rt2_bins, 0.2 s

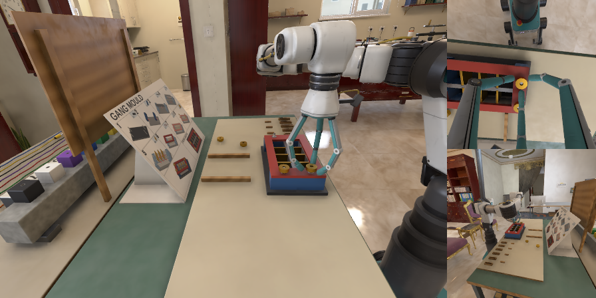R 377 -67 90, 0 0 -100, 58 81 0, 37, tips 0 -25 199, 22 12 200, -21 12 199. Base. Camera 641 392 417, -7 -88 -47, -99 12 -6

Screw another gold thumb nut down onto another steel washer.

0 128 128 128 127 128 129 202 128 128 128 128 128 128 128 128 128 128 128 128
